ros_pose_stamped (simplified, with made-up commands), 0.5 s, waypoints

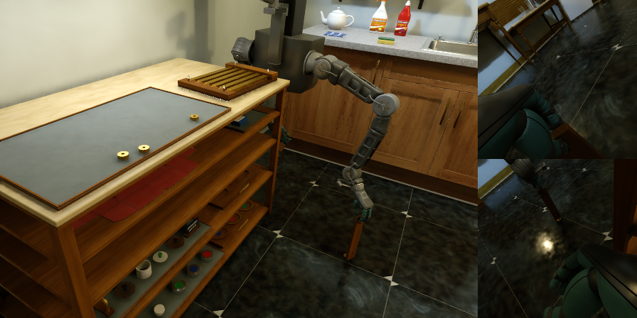R -67 42 415, -74 32 -58, 63 62 -46, 26, tips 15 27 124, 24 67 125, 6 67 125, -10 40 66. L 181 613 263, 3 9 -100, -40 -91 -10, 5, tips 15 -35 124, 23 -56 125, 6 -56 126, -10 -43 56. Base. Camera 1568 891 1295, -70 -51 -50, -61 79 5
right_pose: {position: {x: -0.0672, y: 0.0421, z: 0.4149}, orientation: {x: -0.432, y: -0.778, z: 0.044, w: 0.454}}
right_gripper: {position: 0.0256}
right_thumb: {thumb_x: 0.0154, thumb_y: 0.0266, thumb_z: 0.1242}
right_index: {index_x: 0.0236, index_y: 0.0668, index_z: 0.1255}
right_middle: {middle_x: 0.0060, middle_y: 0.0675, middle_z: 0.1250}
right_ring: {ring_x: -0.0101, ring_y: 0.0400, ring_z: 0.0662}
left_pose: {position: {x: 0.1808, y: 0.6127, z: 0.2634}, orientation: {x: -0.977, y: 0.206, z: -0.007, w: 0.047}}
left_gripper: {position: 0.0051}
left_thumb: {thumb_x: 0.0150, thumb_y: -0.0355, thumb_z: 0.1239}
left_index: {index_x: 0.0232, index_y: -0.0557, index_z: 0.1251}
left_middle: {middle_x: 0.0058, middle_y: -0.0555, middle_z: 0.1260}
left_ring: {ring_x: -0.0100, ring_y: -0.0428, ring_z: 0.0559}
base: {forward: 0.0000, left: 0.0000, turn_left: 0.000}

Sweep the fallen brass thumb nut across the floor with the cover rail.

right_pose: {position: {x: -0.0670, y: 0.0417, z: 0.4146}, orientation: {x: -0.432, y: -0.778, z: 0.043, w: 0.454}}
right_gripper: {position: 0.0260}
right_index: {index_x: 0.0237, index_y: 0.0670, index_z: 0.1255}
right_middle: {middle_x: 0.0060, middle_y: 0.0668, middle_z: 0.1255}
right_ring: {ring_x: -0.0101, ring_y: 0.0399, ring_z: 0.0656}
left_pose: {position: {x: 0.1560, y: 0.5573, z: 0.2637}, orientation: {x: -0.978, y: 0.206, z: -0.003, w: 0.031}}
left_gripper: {position: 0.0000}
left_thumb: {thumb_x: 0.0212, thumb_y: -0.0786, thumb_z: 0.0979}
left_index: {index_x: 0.0186, index_y: -0.0317, index_z: 0.1122}
left_middle: {middle_x: 0.0046, middle_y: -0.0327, middle_z: 0.1127}
left_ring: {ring_x: -0.0099, ring_y: -0.0419, ring_z: 0.0564}
base: {forward: 0.0002, left: 0.0000, turn_left: 0.000}
